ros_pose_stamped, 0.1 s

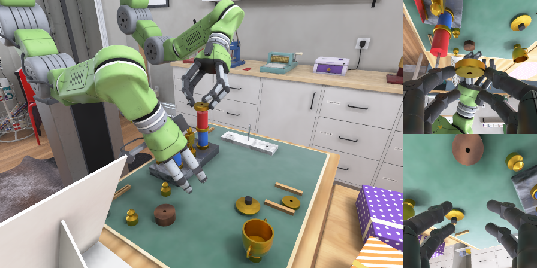R 556 -151 113, 23 37 -90, -84 54 1, 46, tips 18 -31 147, 18 31 147, -18 31 146, -18 -30 147. L 498 -21 238, 10 -68 -72, 99 14 1, 37, tips 18 26 147, 18 -27 147, -18 -21 146, -18 21 146. Base. Camera 820 -488 424, -51 74 -45, 83 56 -1
right_pose: {position: {x: 0.5562, y: -0.1515, z: 0.1132}, orientation: {x: -0.467, y: 0.855, z: 0.110, w: 0.194}}
right_gripper: {position: 0.0462}
right_thumb: {thumb_x: 0.0182, thumb_y: -0.0310, thumb_z: 0.1466}
right_index: {index_x: 0.0184, index_y: 0.0313, index_z: 0.1468}
right_middle: {middle_x: -0.0184, middle_y: 0.0307, middle_z: 0.1465}
right_ring: {ring_x: -0.0184, ring_y: -0.0305, ring_z: 0.1467}
left_pose: {position: {x: 0.4979, y: -0.0211, z: 0.2378}, orientation: {x: 0.610, y: 0.700, z: -0.241, w: 0.283}}
left_gripper: {position: 0.0370}
left_thumb: {thumb_x: 0.0182, thumb_y: 0.0261, thumb_z: 0.1466}
left_index: {index_x: 0.0184, index_y: -0.0268, index_z: 0.1471}
left_middle: {middle_x: -0.0184, middle_y: -0.0210, middle_z: 0.1457}
left_ring: {ring_x: -0.0184, ring_y: 0.0211, ring_z: 0.1455}
base: {forward: 0.0000, left: 0.0000, turn_left: 0.000}

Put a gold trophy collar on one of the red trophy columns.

right_pose: {position: {x: 0.5561, y: -0.1513, z: 0.1133}, orientation: {x: -0.467, y: 0.855, z: 0.110, w: 0.194}}
right_gripper: {position: 0.0467}
right_thumb: {thumb_x: 0.0181, thumb_y: -0.0315, thumb_z: 0.1465}
right_index: {index_x: 0.0184, index_y: 0.0313, index_z: 0.1467}
right_middle: {middle_x: -0.0184, middle_y: 0.0310, middle_z: 0.1465}
right_ring: {ring_x: -0.0184, ring_y: -0.0300, ring_z: 0.1467}
left_pose: {position: {x: 0.4579, y: -0.0556, z: 0.2494}, orientation: {x: 0.669, y: 0.642, z: -0.270, w: 0.258}}
left_gripper: {position: 0.0212}
left_thumb: {thumb_x: 0.0182, thumb_y: 0.0171, thumb_z: 0.1446}
left_index: {index_x: 0.0184, index_y: -0.0148, index_z: 0.1441}
left_middle: {middle_x: -0.0184, middle_y: -0.0150, middle_z: 0.1437}
left_ring: {ring_x: -0.0184, ring_y: 0.0150, ring_z: 0.1435}
